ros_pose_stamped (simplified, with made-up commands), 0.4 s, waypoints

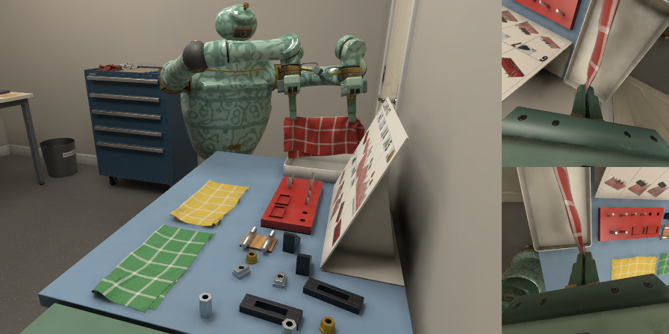R 570 52 193, 26 -2 -96, 86 -45 25, 2. L 654 215 192, 26 -2 -97, -86 45 -24, 3. Base. Camera 1523 -485 430, -86 36 -36, 38 93 2
right_pose: {position: {x: 0.5705, y: 0.0518, z: 0.1928}, orientation: {x: 0.843, y: 0.521, z: 0.108, w: 0.079}}
right_gripper: {position: 0.0025}
left_pose: {position: {x: 0.6541, y: 0.2154, z: 0.1925}, orientation: {x: -0.518, y: 0.845, z: -0.077, w: 0.104}}
left_gripper: {position: 0.0027}
base: {forward: 0.0000, left: 0.0000, turn_left: 0.000}

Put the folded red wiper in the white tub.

right_pose: {position: {x: 0.6028, y: 0.0629, z: 0.1816}, orientation: {x: 0.879, y: 0.442, z: 0.147, w: 0.103}}
right_gripper: {position: 0.0051}
left_pose: {position: {x: 0.7137, y: 0.2084, z: 0.1817}, orientation: {x: -0.437, y: 0.881, z: -0.108, w: 0.146}}
left_gripper: {position: 0.0054}
